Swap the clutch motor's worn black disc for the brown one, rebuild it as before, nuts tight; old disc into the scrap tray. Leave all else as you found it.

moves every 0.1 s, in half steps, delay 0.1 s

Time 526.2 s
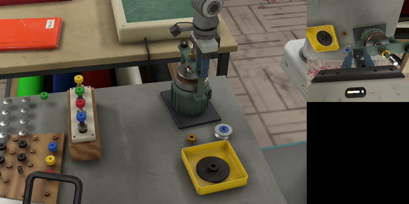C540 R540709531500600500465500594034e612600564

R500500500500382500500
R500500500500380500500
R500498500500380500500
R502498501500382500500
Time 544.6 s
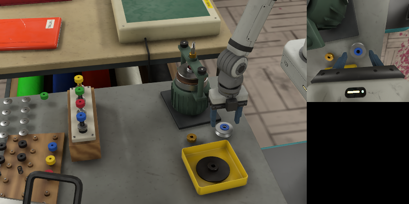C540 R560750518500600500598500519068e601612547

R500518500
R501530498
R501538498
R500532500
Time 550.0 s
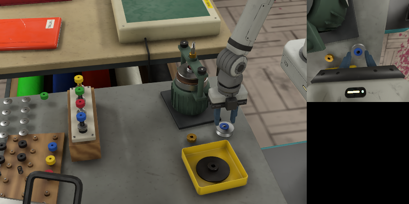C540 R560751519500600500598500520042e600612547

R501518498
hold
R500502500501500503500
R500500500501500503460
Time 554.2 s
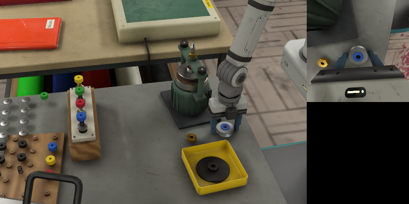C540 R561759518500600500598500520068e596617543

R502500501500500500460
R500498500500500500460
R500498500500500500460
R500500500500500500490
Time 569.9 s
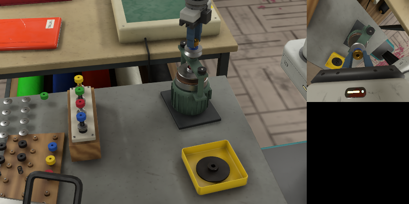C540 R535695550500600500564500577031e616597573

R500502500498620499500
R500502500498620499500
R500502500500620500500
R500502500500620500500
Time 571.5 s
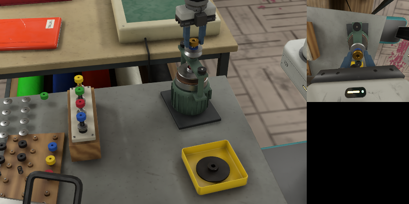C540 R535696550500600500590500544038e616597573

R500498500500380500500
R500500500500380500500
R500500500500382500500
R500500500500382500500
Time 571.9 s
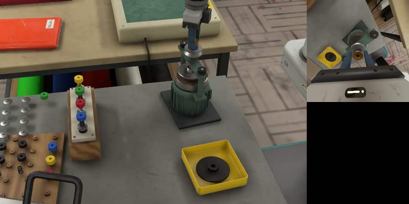C540 R535696550500600500523500597038e616597573

R500500500500380500500
R502500501500380500500
R502500501500382500500
R500498500499382502500
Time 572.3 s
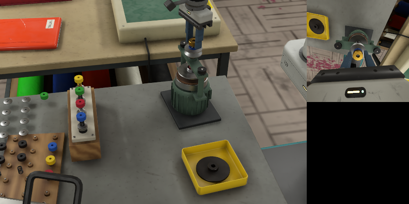C540 R535696550500600500440500580038e616597573

R500498500499382502500
R500500500500380500500
R500500500500380500500
R500500500500382500500
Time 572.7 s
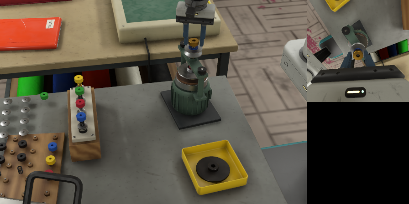C540 R535696550500600500400500506038e616597573

R500500500499382502500
R500500500499380502500
R500500500502380501500
R500498500502382501500
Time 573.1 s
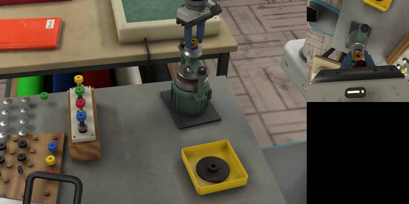C540 R535696550500600500431500427038e616597573

R500500500500390500462
R502500501500430500500
R502500501500474500500
hold
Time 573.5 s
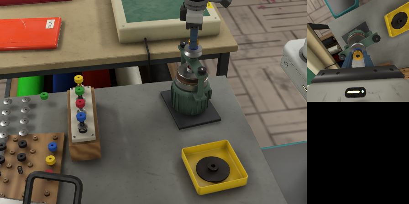C540 R535696550500600501488501401031e616597573

R500498500498508499500
R500498500500548500500
R500500500500592500500
R500500500500614500500
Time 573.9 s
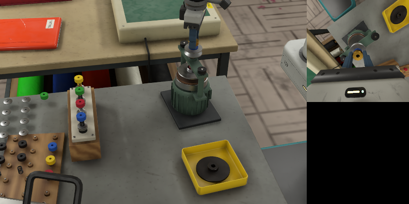C540 R535696550500600500465500406031e616597573

R500500500500618500500
R500500500500620500500
R500500500500620500500
R500500500500618500500
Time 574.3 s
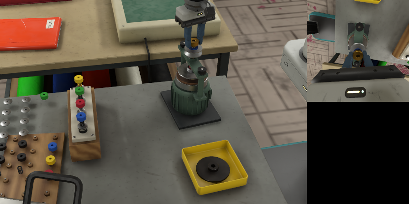C540 R535696550500600500406500466031e616597573

R500500500500618500500
R500500500500620500500
R500500500500620500500
R502500501500620500500
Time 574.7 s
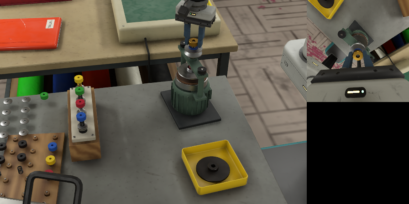C540 R535696550500600500413500550031e616597573

R502500501499618497500
R502500501499618497500
R502500501500620500500
R500500500500620500500
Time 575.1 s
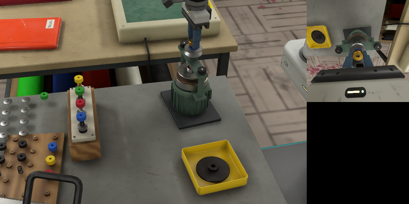C540 R535696550500600500482500598031e616597573

R500500500498618499500
R500500500498618499500
R500500500498620499500
R500500500498620499500
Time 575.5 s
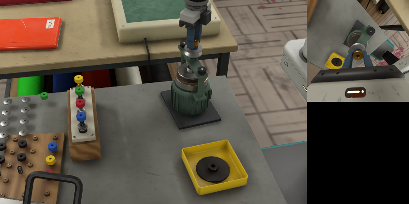C540 R535696550500600500564500577031e616597573

R500500500498620499500
R500500500500620500500
R500500500500618500500
R500500500500618500500
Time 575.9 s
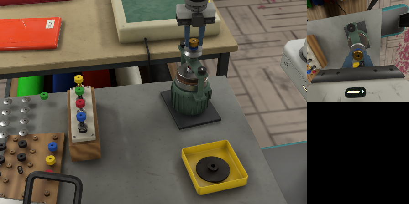C540 R535696550500600500600500500031e616597573

R500500500500612500500
R500498500498572499500
hold
R500498500500504500500
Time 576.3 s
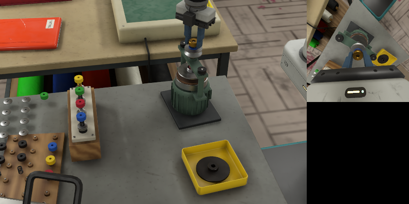C540 R535696550500600500580500440031e616597573

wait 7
R500498500500500500510
R500498500500500500507
hold
hold
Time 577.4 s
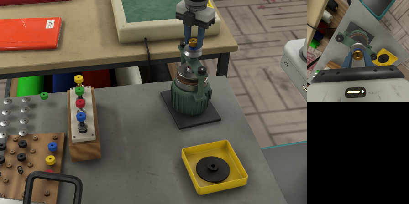C540 R535696550500600500580500440038e616597573

R502500501500474500500
R502500501500428500500
R500498500500394500500
R500500500500382500500
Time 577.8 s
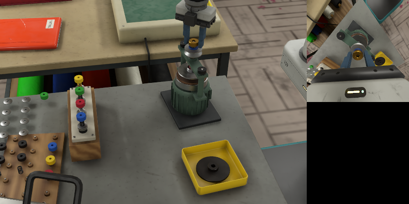C540 R535696550500600500592500460038e616597573

R500500500500380500500
R500500500500382500500
R500500500500382500500
R500500500500380500500
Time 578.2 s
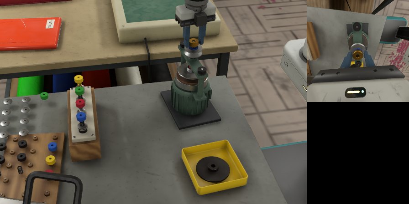C540 R535696550500600500590500544038e616597573

R500500500500380500500
R500498500500382500500
R502498501500382500500
R502500501500382500500
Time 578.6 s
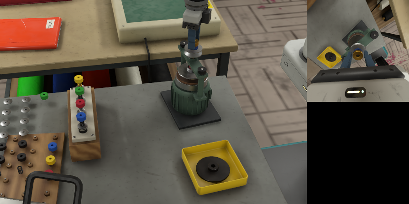C540 R535696550500600500524500597038e616597573

R500500500500380500500
R500500500500380500500
R500500500499382502500
R500500500499382502500
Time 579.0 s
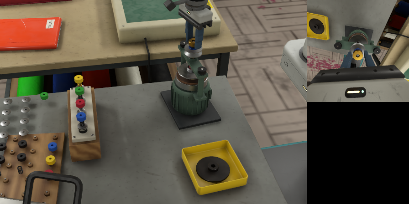C540 R535696550500600500440500580038e616597573

R500498500500380500500
R500500500500380500500
R500500500500382500500
R502500501499382502500
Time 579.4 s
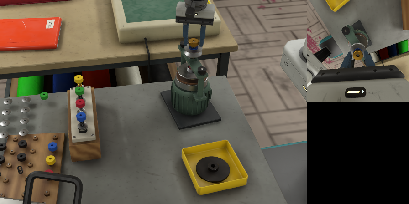C540 R535696550500600500400500506038e616597573

R500498500499380502500
R500498500501380503500
R500500500502382501500
R500500500500382500500
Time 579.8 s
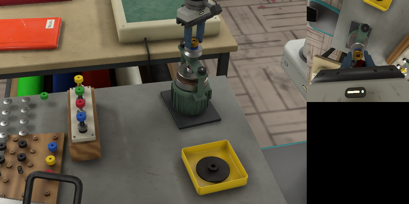C540 R535696550500600500431500427038e616597573

R500500500500408500462
R500500500500454500500
hold
hold
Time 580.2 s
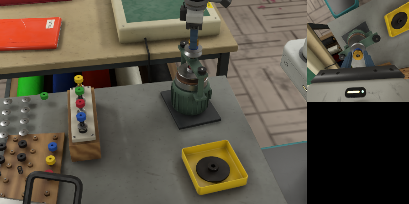C540 R535696550500600500488500401032e616597573

hold
hold
R500500500500526500500
R500500500500572500500
R500500500500606500500
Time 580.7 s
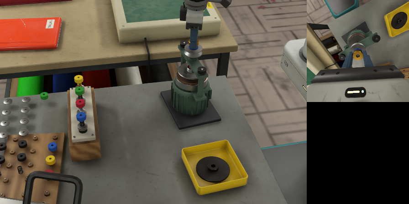C540 R535696550500600500481500402031e616597573

R500500500500618500500
R500500500500618500500
R500500500500618500500
R500500500500618500500
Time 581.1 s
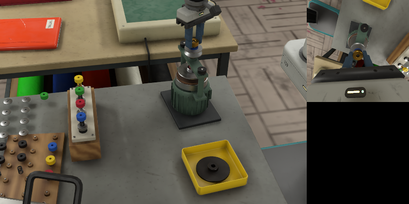C540 R535696550500600500416500446031e616597573

R500500500500620500500
R500500500500620500500
R502500501500620500500
R502500501498618499500
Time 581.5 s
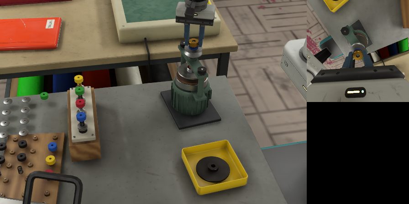C540 R535696550500600500405500530031e616597573

R502500501498618499500
R502500501500620500500
R502500501499620497500
R502500501499618497500
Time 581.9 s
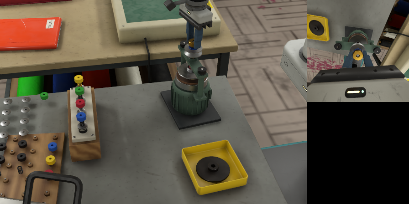C540 R535696550499600500462500592031e616597573

R502500501500618500500
R502500501500620500500
R502500501498620499500
R502500501498620499500
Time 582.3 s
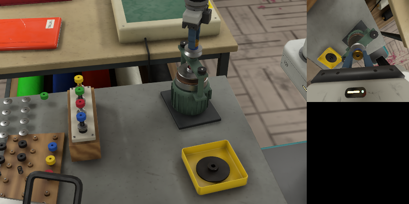C540 R535696550500600500546500589031e616597573

R500500500498618499500
R500500500498618499500
R500500500500620500500
R500500500500620500500
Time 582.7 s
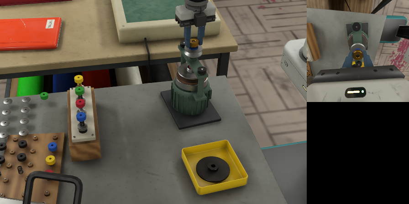C540 R535696550500600500598500522031e616597573

R500500500500618500500
R500500500500592500510
R500500500500548500507
hold
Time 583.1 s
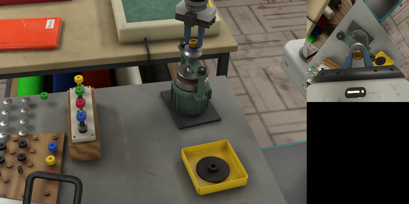C540 R535696550500600500584500445031e616597573

hold
R500498500500472500500
R500498500500426500500
R500500500500394500500
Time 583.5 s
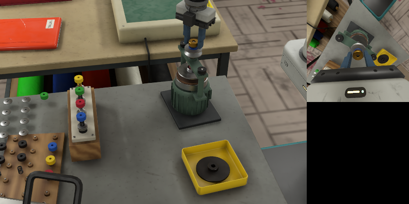C540 R535696550500600500584500446038e616597573

R502500501500384500500
R502500501500382500500
R500500500500380500500
R500500500500380500500
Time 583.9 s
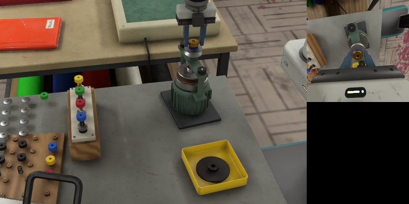C540 R535696550500600500597500524038e616597573

R500500500500382500500
R500498500500382500500
R500500500500380500500
R500500500500380500500
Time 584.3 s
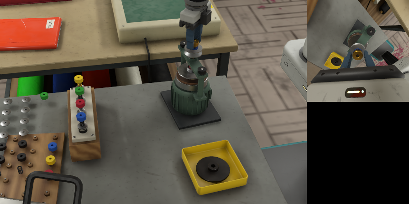C540 R535696550500600500544500590038e616597573

R500500500500382500500
R500498500500382500500
R500500500500380500500
R500500500499380502500
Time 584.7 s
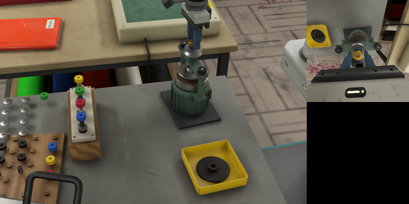C540 R535696550500600500460500592038e616597573

R502500501499382502500
R502498501500382500500
R500500500502382501500
R498500499500380500500
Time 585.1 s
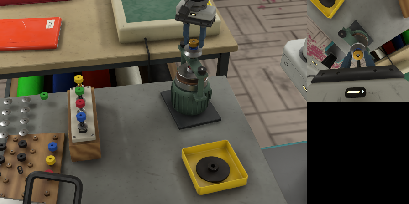C540 R535696550500600500404500528038e616597573

R500500500500380500500
R500500500499382502500
R502500501499382502500
R502498501500382500500
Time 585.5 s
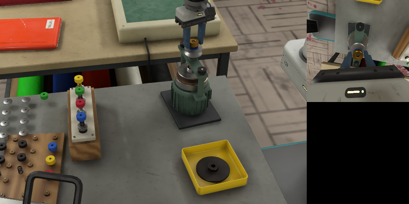C540 R535696550500600500417500444038e616597573

R500498500500380500500
R498500499500406500500
R500500500500454500500
hold
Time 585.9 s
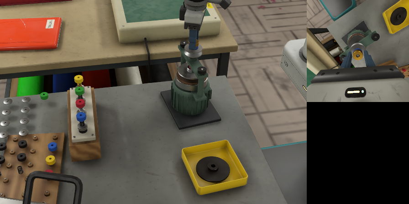C540 R535696550500600500483500401038e616597573

hold
R500500500499500502500
hold
R500500500500500500462
